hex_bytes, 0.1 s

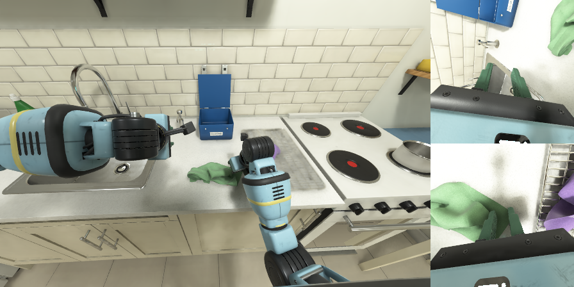R 95 472 389, -14 91 38, 94 0 34, 24. L -148 281 370, -4 59 81, 3 81 -59, 38. Base. Head -3 40. Camera 1402, 0 64 76, 100 0 0

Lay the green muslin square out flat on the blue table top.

800803809800800800C80800800800800800800A61800800800800800
